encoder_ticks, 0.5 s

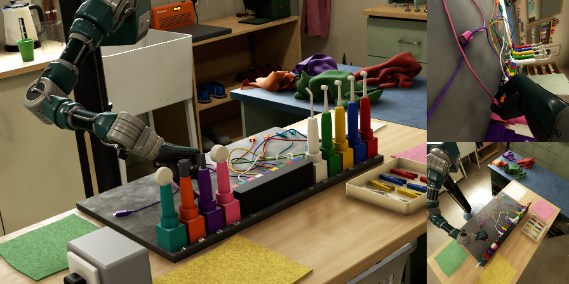R joints -33 42 42 88 94 -53 -106, 357 -569 62, 46 -36 -81, 67 74 6, 2, tips 15 34 125, 16 57 126, 6 45 63, -10 43 56, -22 42 51. Torso joints 784. Base. Camera 688 -1990 710, -18 92 -34, 98 16 -8
1674,2527,2526,3054,3112,1450,844,2,15,34,125,16,57,126,6,45,63,-10,43,56,-22,42,51,784,0,0,2048

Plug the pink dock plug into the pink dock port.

1757,2561,2491,2954,3146,1424,751,0,16,46,121,18,45,122,6,45,63,-10,44,55,-21,42,51,784,0,0,2048
